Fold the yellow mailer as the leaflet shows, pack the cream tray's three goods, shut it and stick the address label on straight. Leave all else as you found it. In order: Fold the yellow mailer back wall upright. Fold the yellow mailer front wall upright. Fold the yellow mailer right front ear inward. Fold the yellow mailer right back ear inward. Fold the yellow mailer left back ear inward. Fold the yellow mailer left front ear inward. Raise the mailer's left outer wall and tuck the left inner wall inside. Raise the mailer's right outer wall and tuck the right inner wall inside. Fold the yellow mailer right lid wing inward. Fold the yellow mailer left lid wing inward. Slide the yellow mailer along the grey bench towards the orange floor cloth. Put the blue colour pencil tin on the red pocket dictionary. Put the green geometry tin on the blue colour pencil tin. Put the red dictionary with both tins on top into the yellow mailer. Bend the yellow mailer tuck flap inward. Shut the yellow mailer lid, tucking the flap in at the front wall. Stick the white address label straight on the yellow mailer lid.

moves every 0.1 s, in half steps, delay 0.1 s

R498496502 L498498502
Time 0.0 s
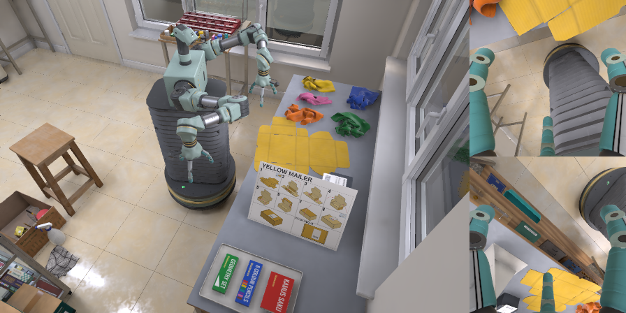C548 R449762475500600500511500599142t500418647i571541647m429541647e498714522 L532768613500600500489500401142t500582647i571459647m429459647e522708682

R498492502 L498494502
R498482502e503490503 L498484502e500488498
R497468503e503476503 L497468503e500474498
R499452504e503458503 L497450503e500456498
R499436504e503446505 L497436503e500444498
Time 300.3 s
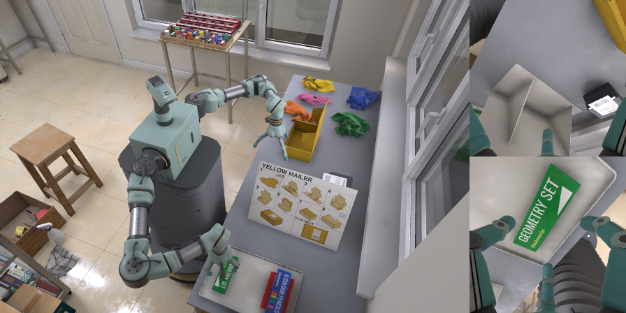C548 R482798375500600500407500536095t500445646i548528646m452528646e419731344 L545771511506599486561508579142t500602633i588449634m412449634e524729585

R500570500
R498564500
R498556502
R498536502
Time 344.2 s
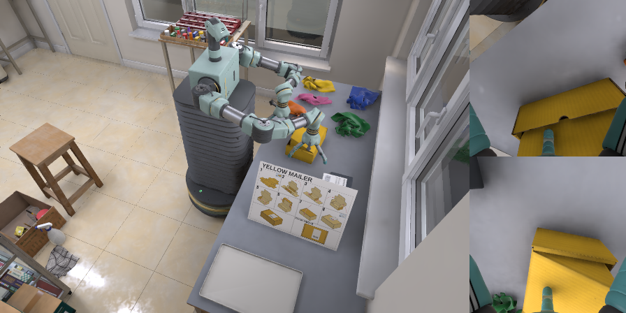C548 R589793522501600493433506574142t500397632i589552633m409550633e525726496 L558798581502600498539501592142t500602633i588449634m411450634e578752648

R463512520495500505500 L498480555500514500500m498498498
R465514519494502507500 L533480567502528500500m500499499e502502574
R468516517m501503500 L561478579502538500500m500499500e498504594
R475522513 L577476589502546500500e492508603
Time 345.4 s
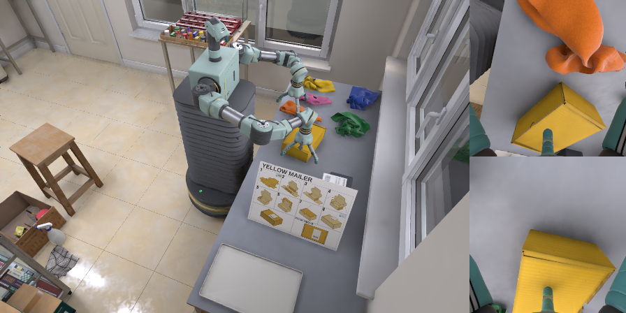C548 R581798527498600492435505576142t500397632i589552633m410552633e523727494 L582788615500600499583500556142t500602633i588449634m412449634e574750683

R495504497 L559480548502536498500
L535486528
L517492514
Rm502502500
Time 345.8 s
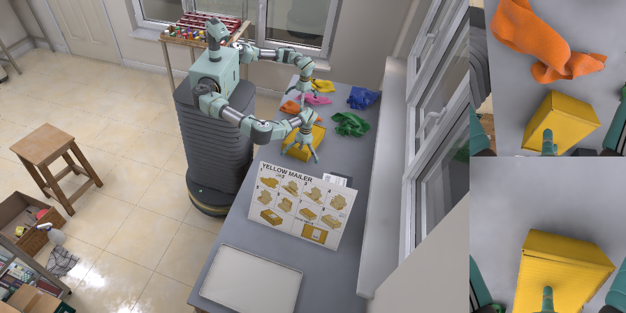C548 R581798527498600492435505576142t500397632i589552633m411551633e523727494 L593786624500600500593500538142t500602633i588449634m412449634e573747688

R495504497495498503500
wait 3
Rm502502500
hold
L497498497
hold
hold
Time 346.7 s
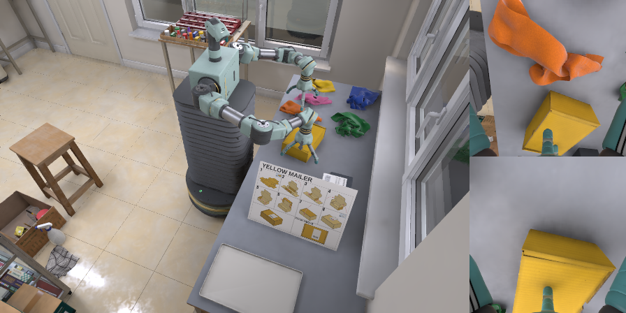C548 R581798527497600492435504576142t500397632i589552633m411552633e523727494 L594785625500600500593500537142t500602633i588449634m412449634e573747689

Rm502502500
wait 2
R495500497e507498508 L498492500e500490498
R495486497e507484508 L498478500e500478498
R495466497e507466508 L498458500e500460498
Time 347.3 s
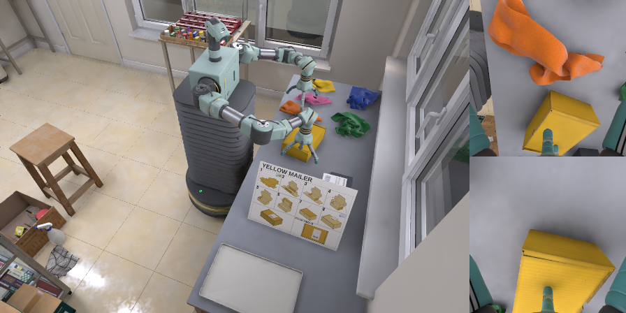C548 R581798527497600492435504576142t500397632i589552633m411552633e523727494 L593785625500600500593500537142t500602633i588449634m412449634e573747688

R497448497m501501500e507450508 L498444500e501448496
R498438500m498500499e507444508 L496438499e501444496
R498446500m497499499e505450507 L496446499e501450496
R498464500 L498464500
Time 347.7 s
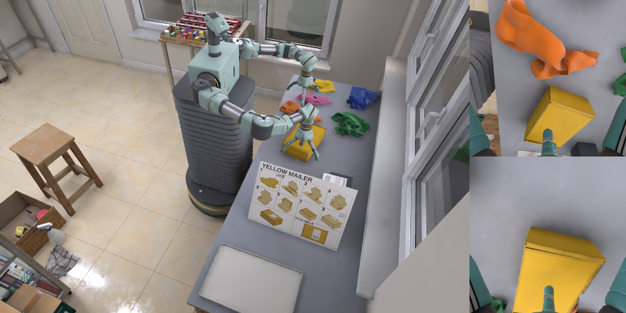C548 R580790526497599490434505575142t500397632i589552633m412553633e523720494 L593777625500600500593500537142t500602633i588449634m412449634e573739689

hold
L498492500
hold
hold
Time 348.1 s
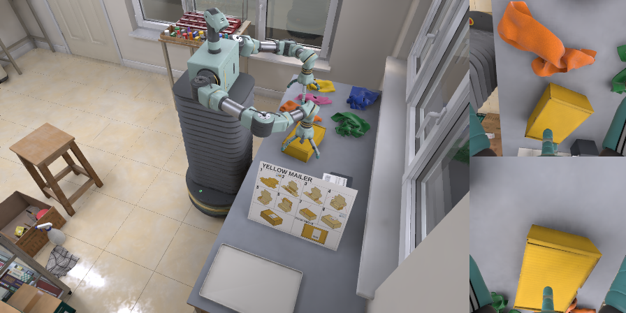C548 R580788526496599490434505575142t500397632i589552633m411552633e524716495 L594774625500600500593500537142t500602633i588449634m412449634e573735689

hold
hold
R496486499499498496500t500502502i499499501m502498502 Lt500498502i498502502m503501502
R497476497496496489500t500510508i491495507m510494508 Lt500489508i490506508m510506508
R493474492491490477500t500511509i490494507m510494508 Lt500488509i489506509m511506509
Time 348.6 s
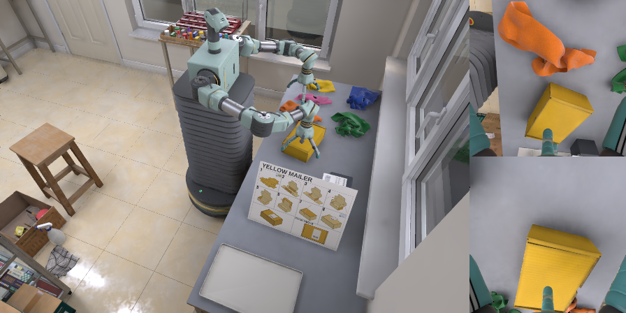C548 R580787526497599490434506575142t500398633i589551634m411551634e524715494 L593774625500600500593500537142t500601634i587450634m413450635e573735689

R492478488485486468500t500512508i492495506m509495506 Lt500488508i489506508m511506508
R489484483480482461500t500511507i490494507m510494507 Lt500489506i489506507m510506507
R489488483478480458500t500510506i491494507m511494507 Lt500491505i490506505m510506505
R489492483478480458500t500508504i490494505 L495496505500498500500t500493503i491506503m509506503
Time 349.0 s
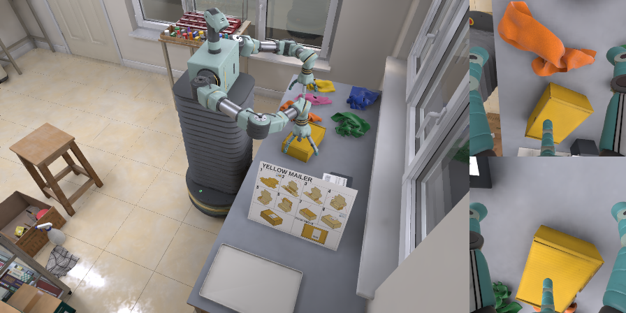C548 R580784524515597482431523568142t500413644i577545642m423544643e519714490 L593774625500600500593500537142t500585644i574457644m426457644e573735689

R491492484481480457500t500507502i490494503m509495503 Lt500494501i492505501m509505501
R491492484481480457500t500506500i490495501m509495501 L506500483500510500500t500494500i489507500m511506500
R491494484481480457500t500505500i489494500m510494500 L519506451500524500500t500494500i489506500m510506500
R491494484481480457500t500505500i490494500m509494500 L532512419500538500500t500492500i489506500m510506500e523516413
